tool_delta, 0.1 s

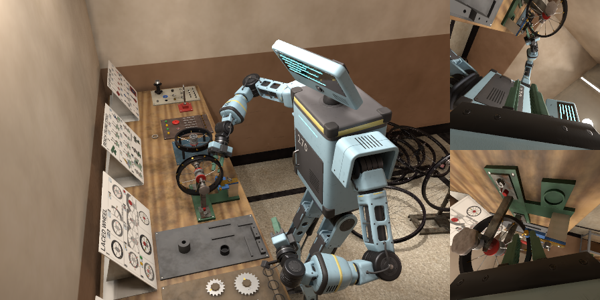R -53 1050 1333, -18 61 -77, 85 50 19, 21. L 174 974 916, -14 -5 99, -41 -91 -10, 21. Base. Camera 1166, -1 58 82, 100 1 0

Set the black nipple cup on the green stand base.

R483486468500500497500 L500500500 B500500500
